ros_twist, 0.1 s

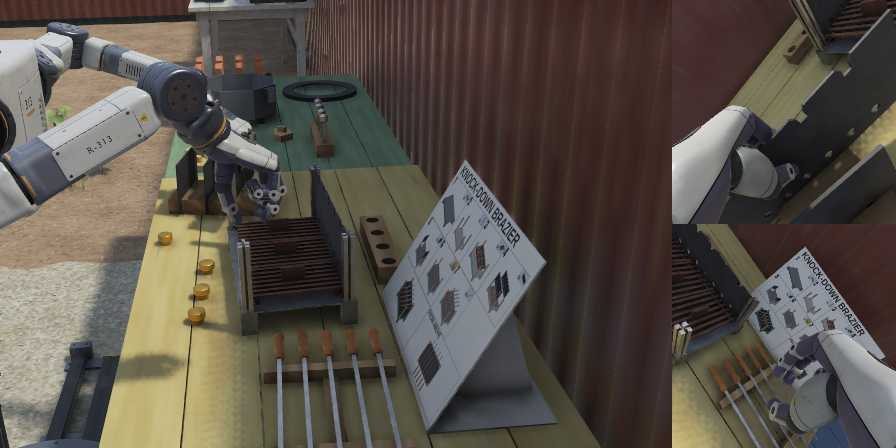R 501 -378 293, 0 0 -100, 90 43 0, 24, tips 15 27 124, 24 66 125, 6 66 125, -10 40 66, -21 39 60. L 482 393 105, 8 -4 -100, -91 41 -9, 0, tips 17 -40 123, 21 -53 126, 4 -50 125, -12 -47 121, -27 -49 109. Base. Camera 501 -1454 732, 11 91 -39, 99 -12 -2

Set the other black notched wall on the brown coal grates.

right_twist: {linear: {x: 0.000, y: 0.000, z: 0.000}, angular: {x: 0.00, y: 0.00, z: 0.00}}
right_gripper: {position: 0.024}
right_thumb: {thumb_x: 0.000, thumb_y: 0.000, thumb_z: 0.000}
right_index: {index_x: 0.000, index_y: 0.000, index_z: 0.000}
right_middle: {middle_x: 0.000, middle_y: 0.000, middle_z: 0.000}
right_ring: {ring_x: 0.000, ring_y: 0.000, ring_z: 0.000}
right_little: {little_x: 0.000, little_y: 0.000, little_z: 0.000}
left_twist: {linear: {x: 0.007, y: 0.005, z: 0.185}, angular: {x: 0.00, y: 0.00, z: 0.00}}
left_gripper: {position: 0.000}
left_thumb: {thumb_x: 0.000, thumb_y: 0.000, thumb_z: 0.000}
left_index: {index_x: 0.000, index_y: 0.000, index_z: 0.000}
left_middle: {middle_x: 0.000, middle_y: 0.000, middle_z: 0.000}
left_ring: {ring_x: -0.005, ring_y: -0.025, ring_z: 0.008}
left_little: {little_x: 0.000, little_y: 0.000, little_z: 0.000}
cmd_vel: {linear: {x: 0.000, y: 0.000}, angular: {z: 0.00}}
